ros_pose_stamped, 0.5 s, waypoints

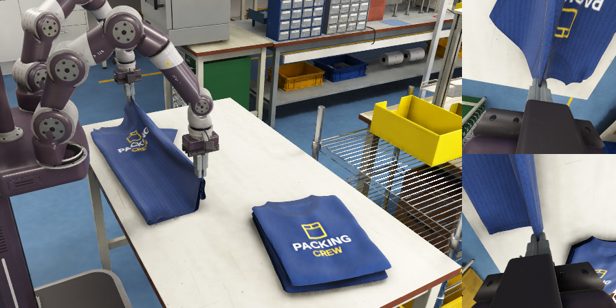R 420 -302 928, -1 1 -100, 100 1 -1, 5. L 404 321 928, 1 0 -100, -100 -2 -1, 4. Base. Camera -55 -1338 1637, 42 76 -49, 88 -48 2
right_pose: {position: {x: 0.4201, y: -0.3022, z: 0.9280}, orientation: {x: -0.705, y: -0.710, z: -0.001, w: 0.005}}
right_gripper: {position: 0.0049}
left_pose: {position: {x: 0.4039, y: 0.3211, z: 0.9283}, orientation: {x: -0.713, y: 0.701, z: -0.006, w: 0.003}}
left_gripper: {position: 0.0044}
base: {forward: 0.0000, left: 0.0000, turn_left: 0.000}

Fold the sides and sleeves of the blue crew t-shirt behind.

right_pose: {position: {x: 0.3894, y: -0.3030, z: 0.9607}, orientation: {x: -0.705, y: -0.710, z: 0.000, w: 0.007}}
right_gripper: {position: 0.0067}
left_pose: {position: {x: 0.3735, y: 0.3218, z: 0.9614}, orientation: {x: -0.713, y: 0.701, z: -0.005, w: 0.002}}
left_gripper: {position: 0.0000}
